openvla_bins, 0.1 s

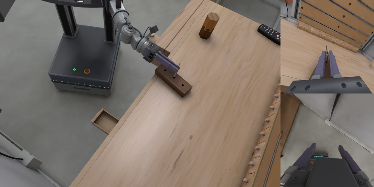R -656 66 896, -8 47 88, -99 -13 -2, 80. L 140 -98 815, 79 60 -13, -43 39 -81, 11. Camera 986, 8 -47 -88

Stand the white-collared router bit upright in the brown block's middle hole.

128 128 128 128 128 128 255 129 129 129 129 127 129 1
